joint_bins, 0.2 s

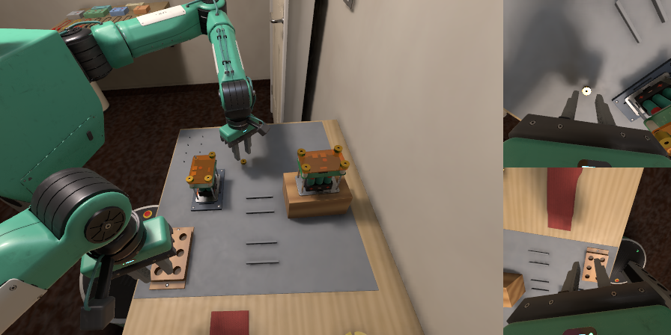R joints 100 50 -93 121 -83 90 126, 487 -200 174, 1 0 -100, -83 -56 -1, 28. L joints 94 49 -106 115 87 -77 29, 514 220 51, -1 0 -100, -60 -80 1, 33. Torso joints 572. Base. Camera 707 -287 592, -21 63 -75, 97 24 -7

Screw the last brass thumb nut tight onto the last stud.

128 128 128 128 128 128 128 64 125 128 127 128 123 131 136 76 128 128 128 128
